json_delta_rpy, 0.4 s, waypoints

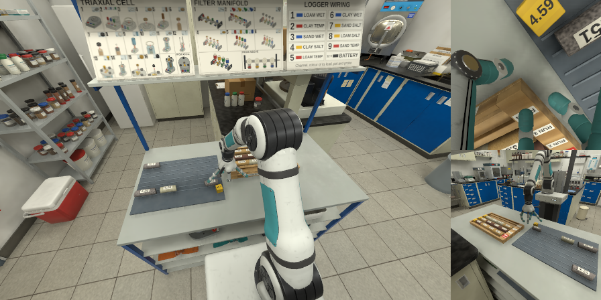R 575 54 942, 5 0 -100, 100 -1 5, 53, tips 0 -34 147, 113 -36 129, 20 28 147, -20 28 146, -111 -36 131. Base. Camera 24 167 1664, 72 -14 -68, -19 -98 0

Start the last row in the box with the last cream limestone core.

{"arm": {"position": {"x": 0.1, "y": 0.5, "z": 0.0}, "rotation": {"roll": -0.2, "pitch": -0.1, "yaw": -0.8}, "thumb": {"thumb_x": 0.0, "thumb_y": -0.1, "thumb_z": 0.0}, "index": {"index_x": 0.0, "index_y": 0.1, "index_z": 0.2}, "middle": {"middle_x": -0.2, "middle_y": -0.1, "middle_z": -0.1}, "ring": {"ring_x": 0.0, "ring_y": 0.2, "ring_z": -0.1}, "little": {"little_x": -2.7, "little_y": -1.2, "little_z": -3.1}}, "base": {"forward": 1.4, "left": 65.1, "turn_left": 0.1}}
